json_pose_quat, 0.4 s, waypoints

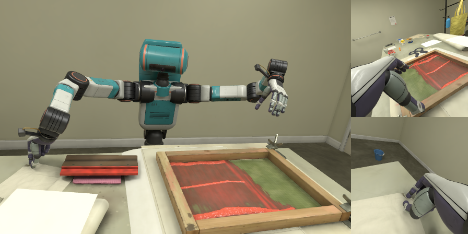R 576 -546 -5, 12 -18 -98, -90 -44 -3, 0, tips 16 34 119, 17 59 121, 6 34 83, -8 30 75, -17 32 67. L 599 315 220, 12 -43 -89, -98 8 -17, 93, tips 15 10 122, 21 -103 119, 4 -105 123, -13 -106 119, -28 -102 98. Camera 1465 -302 504, -90 26 -34, 24 96 10
{"right": {"position": [0.576, -0.546, -0.005], "rotation": [0.044, 0.842, -0.528, 0.098], "gripper": 0.000, "thumb": [0.016, 0.034, 0.119], "index": [0.017, 0.059, 0.121], "middle": [0.006, 0.034, 0.083], "ring": [-0.008, 0.030, 0.075], "little": [-0.017, 0.032, 0.067]}, "left": {"position": [0.599, 0.315, 0.220], "rotation": [0.099, 0.644, -0.729, 0.207], "gripper": 0.093, "thumb": [0.015, 0.010, 0.122], "index": [0.021, -0.103, 0.119], "middle": [0.004, -0.105, 0.123], "ring": [-0.013, -0.106, 0.119], "little": [-0.028, -0.102, 0.098]}}

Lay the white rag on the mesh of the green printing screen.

{"right": {"position": [0.576, -0.546, -0.006], "rotation": [0.042, 0.842, -0.529, 0.099], "gripper": 0.008, "thumb": [0.015, 0.028, 0.122], "index": [0.015, 0.069, 0.123], "middle": [0.006, 0.036, 0.087], "ring": [-0.008, 0.031, 0.077], "little": [-0.018, 0.032, 0.071]}, "left": {"position": [0.599, 0.316, 0.220]}}
